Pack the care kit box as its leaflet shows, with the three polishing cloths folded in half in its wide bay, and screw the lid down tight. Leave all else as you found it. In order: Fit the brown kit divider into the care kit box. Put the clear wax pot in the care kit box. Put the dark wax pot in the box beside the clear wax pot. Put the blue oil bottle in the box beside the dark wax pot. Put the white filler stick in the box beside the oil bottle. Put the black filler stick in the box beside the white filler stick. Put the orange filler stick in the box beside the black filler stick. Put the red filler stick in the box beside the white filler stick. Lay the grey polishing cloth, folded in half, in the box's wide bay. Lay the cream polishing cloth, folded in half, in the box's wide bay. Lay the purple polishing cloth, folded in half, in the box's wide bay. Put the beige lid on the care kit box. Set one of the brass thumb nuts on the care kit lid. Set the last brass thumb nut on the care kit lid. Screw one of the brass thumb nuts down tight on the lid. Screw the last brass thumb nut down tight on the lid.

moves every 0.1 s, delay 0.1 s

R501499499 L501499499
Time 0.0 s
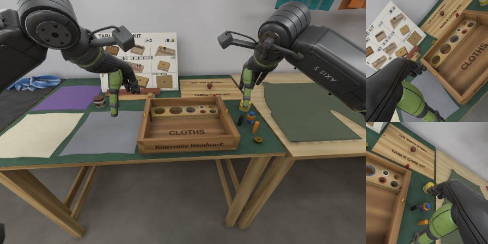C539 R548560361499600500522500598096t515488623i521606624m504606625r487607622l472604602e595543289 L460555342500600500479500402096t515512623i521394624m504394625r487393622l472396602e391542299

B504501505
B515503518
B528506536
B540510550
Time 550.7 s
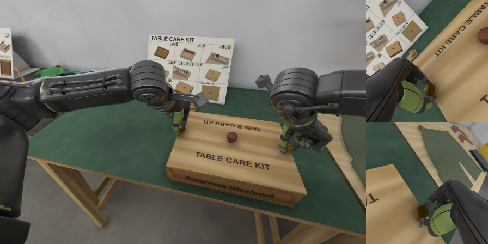C539 R577582327500600500597500524009t515529624i515563625m506544571r490541562l479539557e609518272 L500581346500600500459500409011t515471624i515435626m507455563r490457556l478458551e415544318

Rm500500497r500500497l500501498
Rm500500497l500500498
hold
Rm500500497r500501498l500501498
hold
Rm500500497r500501498
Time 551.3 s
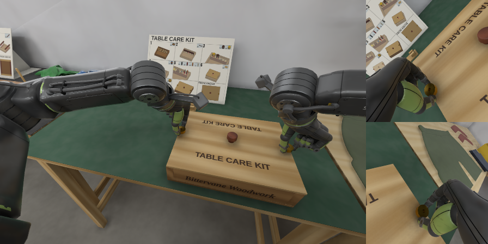C539 R574583323500600500597500523009t515530624i515563625m506544566r490541558l479540553e605519268 L497582343500600500458500409011t515471624i515435626m507455563r490457556l478458551e412545316

R499499501500501500500
R499499501500503500500m500501498r500501499l500501499
R499499501501504500500
R500499501501505500500
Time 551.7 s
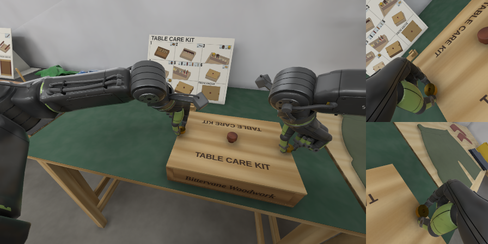C539 R574583323500600500598500521009t515530624i515563625m506545563r490542557l478541552e605519268 L497582343500600500458500409011t515471624i515435626m507455563r490457556l478458551e411545316

R500499501501505500500
R500499501500505500500
R500499501500505500500
R500499501501505500500e495496502
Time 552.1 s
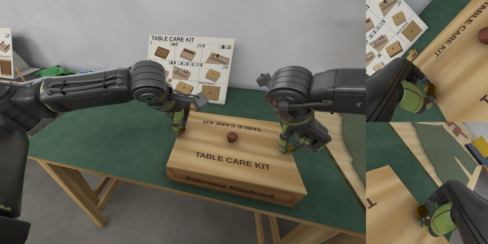C539 R577582327500600500599500514009t514530624i515562625m506545562r490542556l478542551e607518273 L500581346500600500459500409011t515471624i515435626m507455563r490457556l478458551e415544318

R500499501501506500500
R500499500500506500500e493493502
R500499500500505500500t508534485r499501499
R500499501501505500500
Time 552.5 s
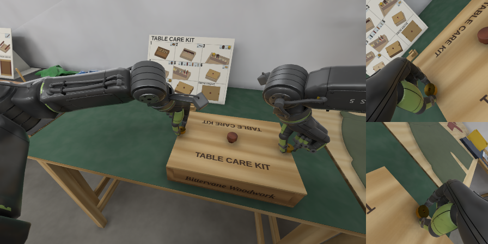C539 R574583323500600500600500505009t512530624i515562625m506545562r490542556l478542551e601517270 L497582343500600500458500409011t515471624i515435626m507455563r490457556l478458551e412545316

R500499501501505500500
R500499501500505500500
R500499501500506500500
R500498501501506500500
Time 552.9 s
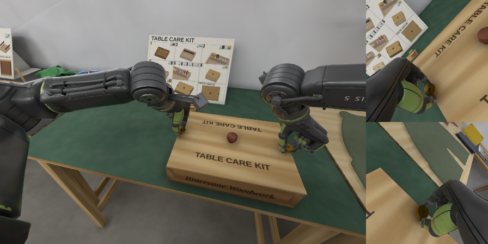C539 R574583323500600500600500498008t512530623i515562625m506545562r489543556l478542551e600517271 L497582343500600500458500409011t515471624i515435626m507455563r490457556l478458551e412546316

R500498501501506500500t511534485
R500499501500506500500
R500499501500505500500
R500498501501505499500
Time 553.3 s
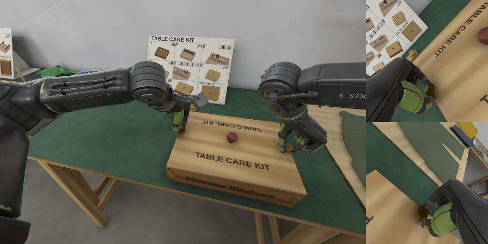C539 R574583323499600500599501489008t511530623i515561625m506545562r489543556l478542551e599517273 L497582343500600500458500409011t515471624i515435626m507455563r490457556l478458551e411546315

R500498501501505499500
Rt513534485i507469485
hold
hold
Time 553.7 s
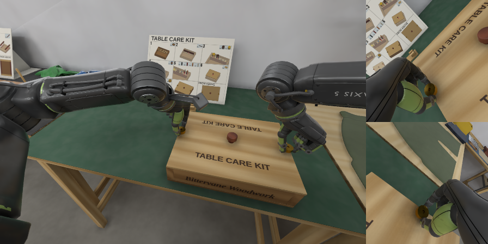C539 R574583323500600500599500484008t511530623i515561625m506545562r489543556l478542551e598518273 L497582343500600500458500409011t515471624i515435626m507455563r490457556l478458551e412546315

R500499502501503500500
R500499502501506500500e495498502
R500498502501507500500t514534485
R500498502501507500500
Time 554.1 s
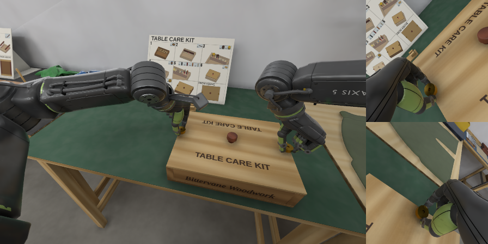C539 R574583323500600500598500479008t510530623i515561625m506545562r489543556l478542551e597517274 L497582343500600501458500409011t515471624i515435626m507455563r490457556l478458551e411546316

R500499503501508500500
R500499503501508500500t515535484
R500498503500507500500
R500498503500507500500e493496502
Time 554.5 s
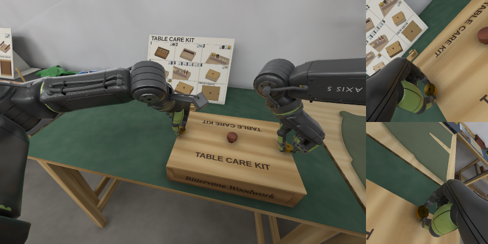C539 R574583323500600500595500469008t510531623i515561625m506545562r489543556l478542551e596517275 L497582343500600501458501409011t515471624i515435626m507455563r490457556l478458551e412546316

R500499503501508500500t516534484
R500498502501508500500e493494501
R501498501501507500500
R501498502501507500500
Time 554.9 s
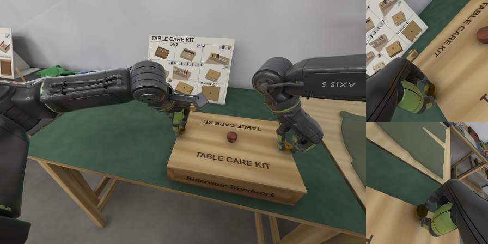C539 R573583323500600499592500460000t515535622i516556624m506545562r489543556l478542551e593516276 L497582343500600500458500409011t515471624i515435626m507455563r490457556l478458551e412545315

R503498502501506500500t502525488i505478488
R503498501501504500500
R503498501501503499500t497497503i498508504m500498512r501497510l501497508
R502499500500503499500t499499503i499506504
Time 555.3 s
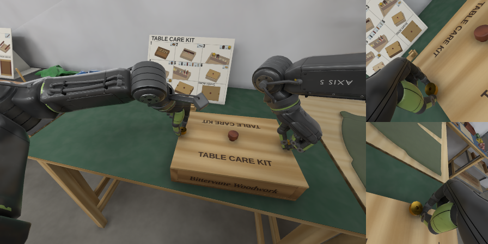C539 R574583324499600501589501454000t516540621i517549622m506545562r489543556l478542551e593516276 L498582343500600500458500409011t516471624i515435626m507455563r490457556l478458551e412545315

R501499499500503500500t499500503i499504503
R500499499500502500500t500503501i500499501
Rt500505500i500497500
Rt502510497i502490497m500500499r500501499
